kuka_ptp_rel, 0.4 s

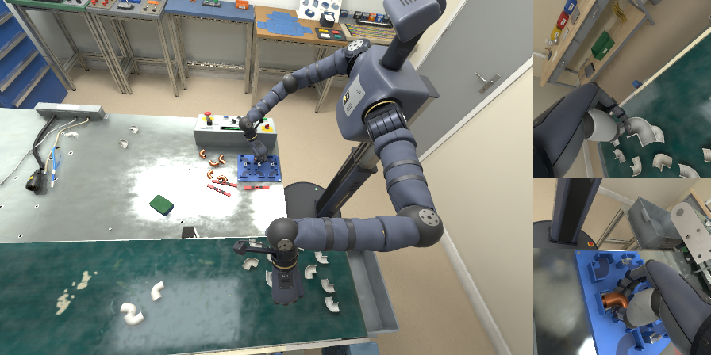R joints 50 13 -81 57 95 -76 -106, 437 -28 37, 0 0 -100, -78 63 0, 17, tips 15 30 124, 24 62 126, 7 62 124, -10 42 60, -21 40 54. L joints 133 86 -139 86 63 -96 90, 387 662 340, -16 -13 -98, 10 -99 12, 0, tips 15 -42 125, 16 -54 126, 7 -44 69, -10 -41 61, -22 -40 55. Torso joints 825. Base. Camera 507 752 1011, -9 -56 -83, -99 -2 13

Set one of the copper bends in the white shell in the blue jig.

R: PTP_REL {A1 0.55, A2 1.15, A3 0.13, A4 2.73, A5 0.00, A6 -0.08, A7 2.75}
R: GRIP(24.3)
R: SET_thumb({thumb_x -0.2, thumb_y -4.9, thumb_z 0.3})
R: SET_index({index_x 0.2, index_y 5.4, index_z 0.4})
R: SET_middle({middle_x 0.0, middle_y 5.3, middle_z 0.5})
L: PTP_REL {A1 -17.60, A2 -16.13, A3 13.56, A4 -5.27, A5 12.91, A6 -2.56, A7 16.37}
SET_torso({t1 2.6})
